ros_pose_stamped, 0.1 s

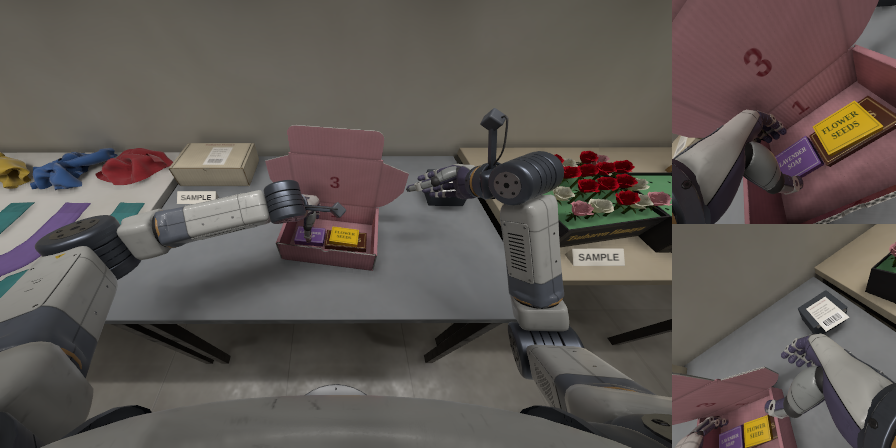R 563 -201 200, 32 76 -56, 75 -57 -35, 71, tips 15 4 125, 21 90 126, 4 90 125, -12 90 122, -28 92 108. L 546 69 58, 1 0 -100, -99 14 -1, 71, tips 15 -4 125, 21 -90 126, 4 -90 125, -12 -90 121, -28 -92 108. Base. Head 0 50. Camera 127 0 562, 65 0 -76, 0 -100 0
right_pose: {position: {x: 0.5630, y: -0.2007, z: 0.1995}, orientation: {x: -0.824, y: -0.321, z: -0.325, w: 0.336}}
right_gripper: {position: 0.0710}
right_thumb: {thumb_x: 0.0148, thumb_y: 0.0038, thumb_z: 0.1246}
right_index: {index_x: 0.0213, index_y: 0.0898, index_z: 0.1257}
right_middle: {middle_x: 0.0040, middle_y: 0.0898, middle_z: 0.1254}
right_ring: {ring_x: -0.0125, ring_y: 0.0904, ring_z: 0.1218}
right_little: {little_x: -0.0276, little_y: 0.0921, little_z: 0.1081}
left_pose: {position: {x: 0.5461, y: 0.0692, z: 0.0577}, orientation: {x: -0.656, y: 0.755, z: -0.001, w: 0.003}}
left_gripper: {position: 0.0710}
left_thumb: {thumb_x: 0.0149, thumb_y: -0.0038, thumb_z: 0.1245}
left_index: {index_x: 0.0208, index_y: -0.0898, index_z: 0.1256}
left_middle: {middle_x: 0.0036, middle_y: -0.0897, middle_z: 0.1255}
left_ring: {ring_x: -0.0122, ring_y: -0.0901, ring_z: 0.1214}
left_little: {little_x: -0.0281, little_y: -0.0920, little_z: 0.1082}
base: {forward: 0.0000, left: 0.0000, turn_left: 0.000}
head: {pan: 0.001, tilt: 0.869}

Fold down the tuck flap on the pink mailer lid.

right_pose: {position: {x: 0.5628, y: -0.2008, z: 0.1994}, orientation: {x: -0.824, y: -0.321, z: -0.325, w: 0.336}}
right_gripper: {position: 0.0716}
right_thumb: {thumb_x: 0.0148, thumb_y: 0.0039, thumb_z: 0.1246}
right_index: {index_x: 0.0213, index_y: 0.0899, index_z: 0.1257}
right_middle: {middle_x: 0.0040, middle_y: 0.0905, middle_z: 0.1254}
right_ring: {ring_x: -0.0124, ring_y: 0.0908, ring_z: 0.1218}
right_little: {little_x: -0.0275, little_y: 0.0917, little_z: 0.1082}
left_pose: {position: {x: 0.5461, y: 0.0680, z: 0.1037}, orientation: {x: -0.656, y: 0.755, z: -0.004, w: 0.000}}
left_gripper: {position: 0.0711}
left_thumb: {thumb_x: 0.0149, thumb_y: -0.0037, thumb_z: 0.1246}
left_index: {index_x: 0.0208, index_y: -0.0902, index_z: 0.1257}
left_middle: {middle_x: 0.0037, middle_y: -0.0904, middle_z: 0.1255}
left_ring: {ring_x: -0.0121, ring_y: -0.0903, ring_z: 0.1214}
left_little: {little_x: -0.0280, little_y: -0.0920, little_z: 0.1082}
head: {pan: -0.002, tilt: 0.869}
